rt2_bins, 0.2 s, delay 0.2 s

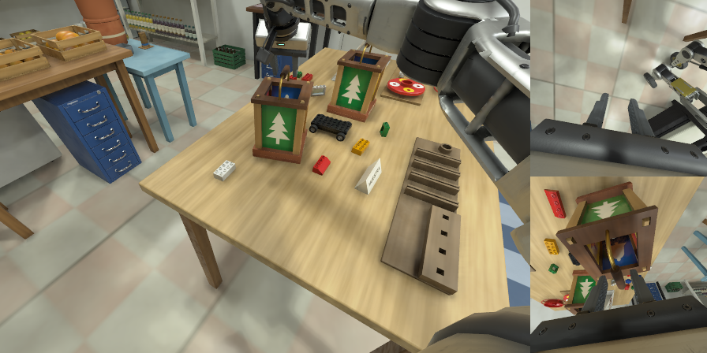R 685 -290 1026, 41 -28 -87, 57 82 0, 40. L 370 350 1002, 0 0 -100, -78 -63 0, 36. Base. Head -20 45. Camera 117 -28 1262, 67 -24 -71, -34 -94 0

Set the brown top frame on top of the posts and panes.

0 124 131 156 128 128 128 161 128 128 128 128 128 128 172 128 128 128 128 128
